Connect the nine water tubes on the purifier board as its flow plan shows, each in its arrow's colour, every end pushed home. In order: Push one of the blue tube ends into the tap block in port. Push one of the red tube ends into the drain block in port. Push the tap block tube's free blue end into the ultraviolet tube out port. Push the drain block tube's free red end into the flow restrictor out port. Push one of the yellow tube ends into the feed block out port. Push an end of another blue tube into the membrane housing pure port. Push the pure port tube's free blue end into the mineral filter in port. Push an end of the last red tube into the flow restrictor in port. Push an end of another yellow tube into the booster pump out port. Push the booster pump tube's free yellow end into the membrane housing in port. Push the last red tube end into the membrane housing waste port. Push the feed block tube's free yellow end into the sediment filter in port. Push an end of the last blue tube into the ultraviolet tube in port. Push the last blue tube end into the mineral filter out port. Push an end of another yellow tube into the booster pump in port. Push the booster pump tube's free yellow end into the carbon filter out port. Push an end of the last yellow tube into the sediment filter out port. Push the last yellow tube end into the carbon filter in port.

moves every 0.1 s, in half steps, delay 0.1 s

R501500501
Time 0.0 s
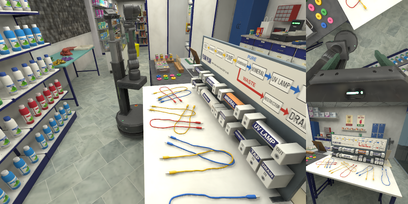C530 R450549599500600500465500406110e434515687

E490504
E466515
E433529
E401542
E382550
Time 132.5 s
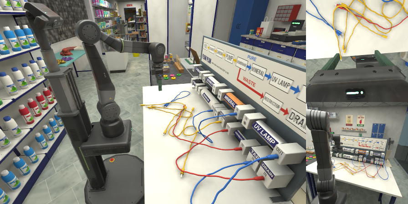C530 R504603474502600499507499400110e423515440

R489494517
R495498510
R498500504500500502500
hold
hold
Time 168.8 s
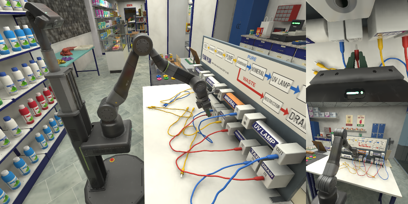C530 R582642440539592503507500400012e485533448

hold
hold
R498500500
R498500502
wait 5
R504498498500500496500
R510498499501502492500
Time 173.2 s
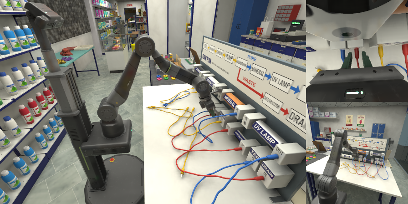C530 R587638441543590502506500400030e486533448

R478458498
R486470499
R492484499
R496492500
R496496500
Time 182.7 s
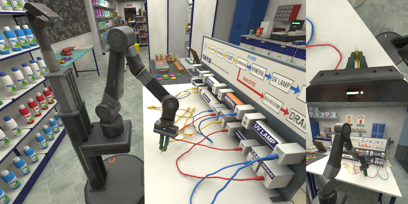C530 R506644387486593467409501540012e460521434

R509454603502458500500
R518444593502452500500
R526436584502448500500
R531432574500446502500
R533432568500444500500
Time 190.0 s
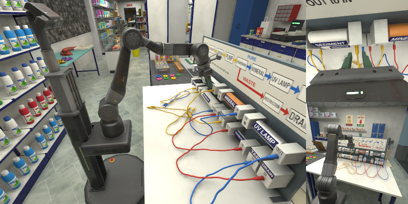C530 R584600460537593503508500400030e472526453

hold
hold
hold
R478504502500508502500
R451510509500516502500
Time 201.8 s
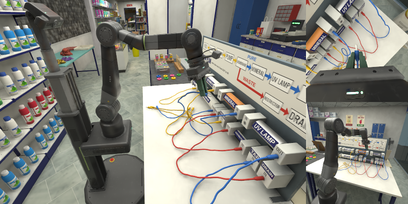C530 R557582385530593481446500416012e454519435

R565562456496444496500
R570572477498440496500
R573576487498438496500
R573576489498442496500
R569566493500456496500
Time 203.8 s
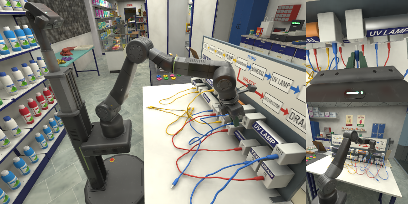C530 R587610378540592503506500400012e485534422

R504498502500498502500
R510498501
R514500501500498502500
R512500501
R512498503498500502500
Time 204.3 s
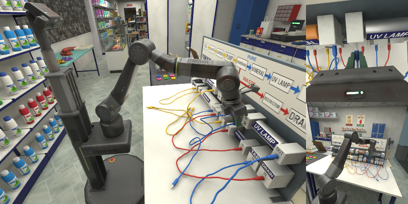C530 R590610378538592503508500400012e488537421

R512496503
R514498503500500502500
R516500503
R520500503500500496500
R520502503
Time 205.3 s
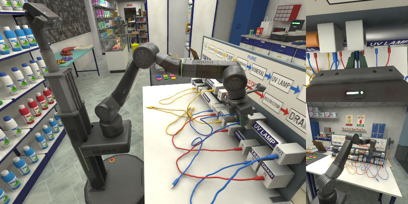C530 R594610379537593503508501400012e493541420

hold
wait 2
R520502503498500494500
R510502503
R502500502
R496500504
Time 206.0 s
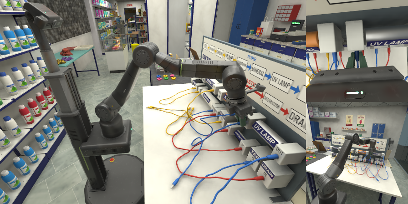C530 R594610379538592502507500400012e491539421

R496500504
hold
hold
R496498504500500500518
hold
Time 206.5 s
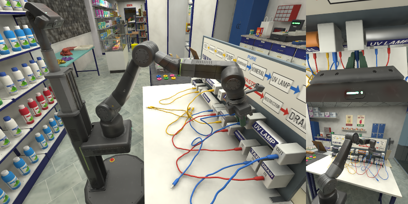C530 R594610379539592502507499400012e490539421

hold
hold
R498498502
hold
R494486502
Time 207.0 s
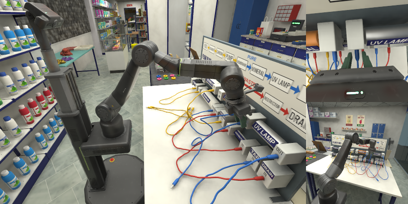C530 R594610379539592502507500400030e490539421

R484464501
R478452500
R480458501
R486470501
R492482501
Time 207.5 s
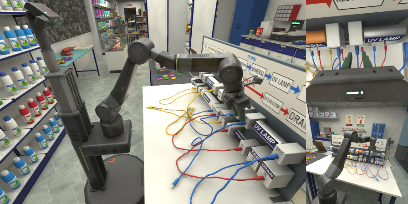C530 R589600378539592502507499400030e486535422

R494490500
R496496500
R498498502
hold
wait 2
R478502496500508500500
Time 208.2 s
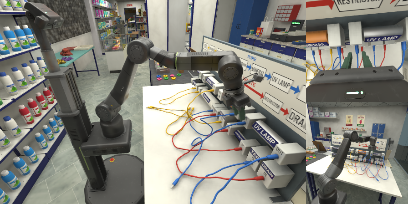C530 R589600378539592502507500400030e485535422

R455508489500518502500
R427512481500530502500
R407520476502540504503
R396524471502548506500
R396526469502556506500
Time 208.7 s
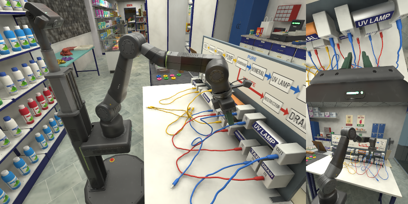C530 R572604373536593493481501402030e472527424

R406526469502558504500
R420526470502558504500
R436526472502558506500
R450526474502558506500
R463524477504560504500
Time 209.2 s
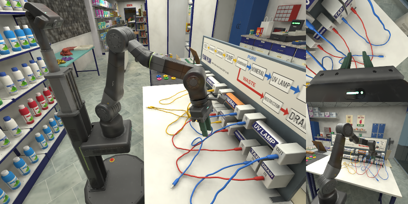C530 R549612364522595477428500431033e464523425

R471524478504560502500
R477524480504558502500
R481522481504558502500
R483522481504558502500
R483524483504558500500
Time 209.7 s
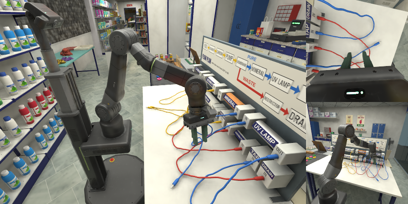C530 R543619358505596474402500480033e470526422

R481522483504560500500
R479522483504558500500
R477524482504558498500
R473524482504558498500
R463526481504556498500
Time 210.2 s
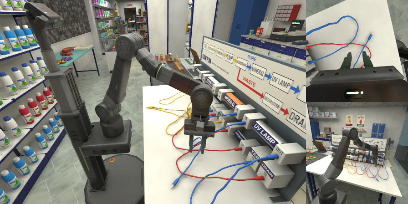C530 R537626352492597479407500536033e476530416

R457526481504554498500
R451524479504554496500
R449528478502554496500
R447534478502548496500
R449540478502538498500
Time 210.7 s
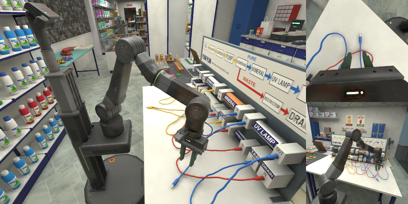C530 R525635346486598488436500577033e475532410

R461536485502522498500
R479526491500508498500
R488514495
R494506500
R496502502
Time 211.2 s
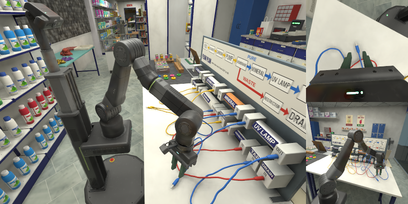C530 R519642343486599491444500583033e475533406

hold
hold
hold
R498510502496494506500
R498524502493486510500
R498538504489480513500
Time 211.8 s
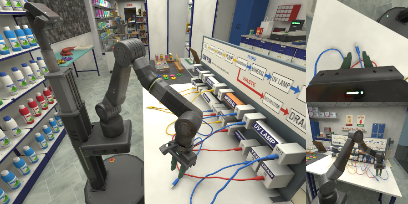C530 R518644343483598488441500581033e477535406

R496548502487476515500
R496550504487478513500
R498546502489486509500
R498538502494492506500
R498528502
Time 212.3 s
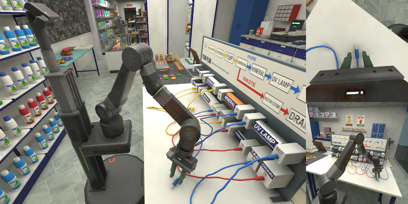C530 R518657344475594475428500570033e485540406

R498512502
R498502502
R498500502500500498467
hold
hold
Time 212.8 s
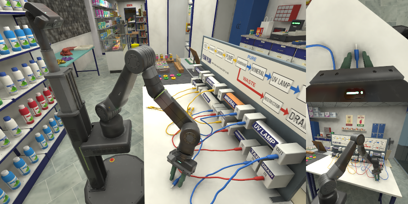C530 R518659344476594474428500569033e485540405

hold
hold
hold
hold
hold
R498478502500500500500
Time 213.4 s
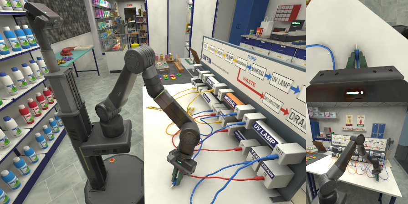C530 R518659344476594474428500569012e485540405

R494456506500498500500
R482436527500492500500
R469426548500488500500
R458422563500484500500
R455424571500480500500
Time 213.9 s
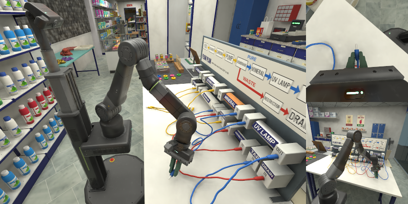C530 R513645351478594473423500564012e472529416

R459424573500474500500
R467422576500470502500
R479420579500464502500
R495418580502458500500
R511420577502452500500
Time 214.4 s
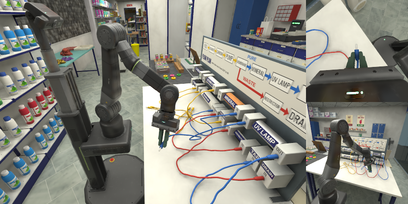C530 R505623371487593467408500539012e446517434

R525424574500446500500
R533428572500444500500
R535430571502446502500
R535430569502446502500
R535430569502446500500
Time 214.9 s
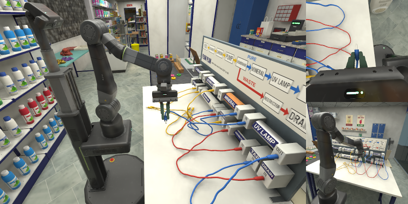C530 R512603392504593464401499488012e428515442

R535430571502444498500
R537430571500444500500
R541440571500446500500
R551456570500446498500
R574490563500446498500
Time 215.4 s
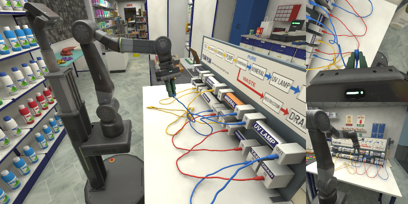C530 R525584413523593472424500436012e421515442

R594526559498446498500
R604546555498444496500
R604550555498442494500
R603550553498442494500
R601550553498444494500
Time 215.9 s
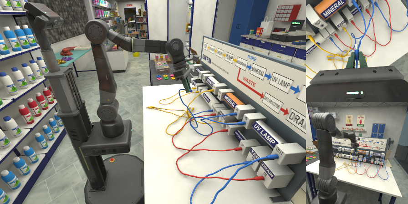C530 R550593427536592485463499407012e442516443

R599550553500446494500
R595548549500452494500
R584544536500466494500
R571538523502480496500
R551526512502490498500
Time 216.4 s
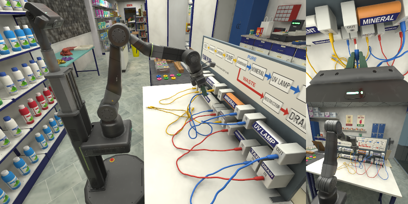C530 R577607440543590502505500400012e465522446

R532516502
R516508499500500498500
R508504501
hold
hold
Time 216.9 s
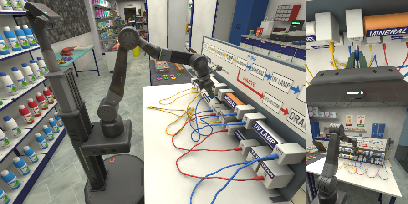C530 R582610441544590503507500400012e470524446

hold
hold
hold
R498500498
hold
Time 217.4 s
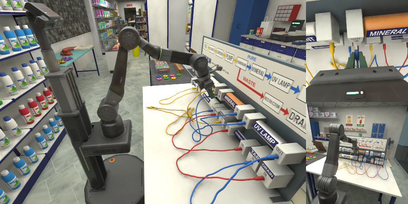C530 R582610441544590503507500400012e470524446

hold
hold
R506498498500500498500
R512500499500498496500
R514500501
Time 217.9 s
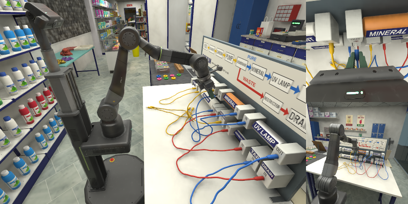C530 R584610440545589503507500400012e471525446

R514498501500500500500
R514498501500500502500
R514498499500500502500
R518500501
R524500502500502496500
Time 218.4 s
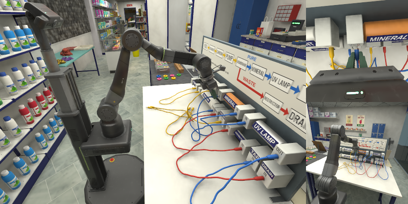C530 R587610441543590503508500400012e475527447

R524502502500502494500
R526502502501500492500
R532502500
R536502500
hold
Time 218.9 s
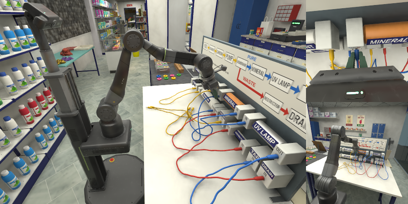C530 R589610441543590504508500400012e477528447

hold
hold
hold
R518502501
R508502501
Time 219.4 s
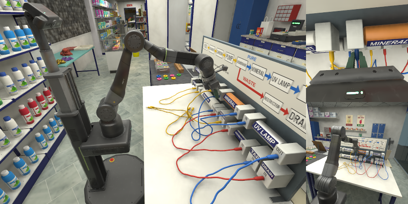C530 R589610441544590503508500400012e477528447

R500500500
R494500498500500498500
R494498498
R494498500
hold
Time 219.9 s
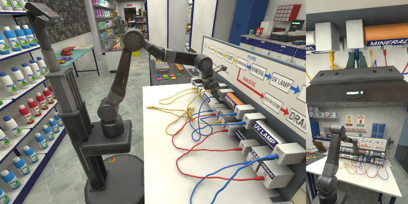C530 R589610441546589503508500400012e475527447

hold
R494498498500500500518
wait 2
R492498499
hold
R496498500
R494490500
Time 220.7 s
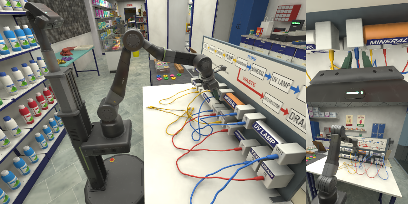C530 R588610441546589503508500400030e475527447

R482468499
R476454498
R476458498
R484472499
R490482499
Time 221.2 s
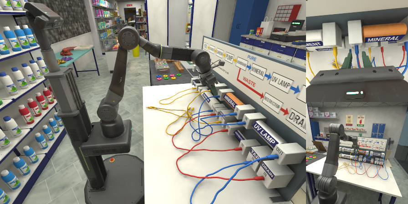C530 R584602440546589503508500400030e468524446

hold
R496496500
hold
R498498500
hold
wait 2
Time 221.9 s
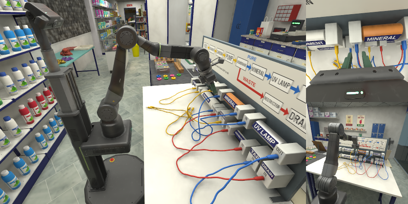C530 R584600440546589503508500400030e468523446

R476502504500494500500
R451506513500484502500
R420508521500474502500
R398516525500468504503
R384520530498462506500
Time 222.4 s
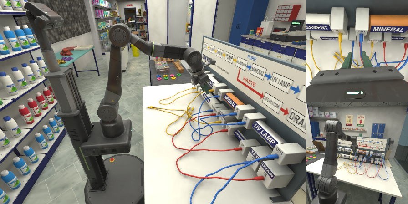C530 R564604445542590512529500404030e455519445

R378522532498456506500
R377524536498450506500
R381524540498446506500
R399526545495442508500
R417528544495438508500
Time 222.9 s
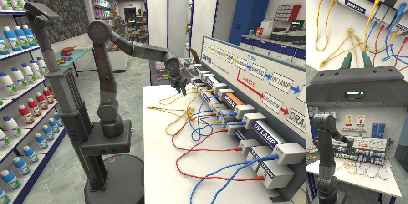C530 R534611456527592527572499430033e435515443

R439528544496438506500
R457526543496438504500
R471526542496438504500
R479524541496440504500
R483524539494440502500
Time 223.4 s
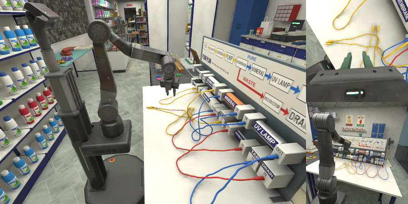C530 R524618468506594532598500482033e439516445

R485524541494438502500
R485524539494438502500
R485524537494440500500
R483524537496440498500
R481524539496440498500
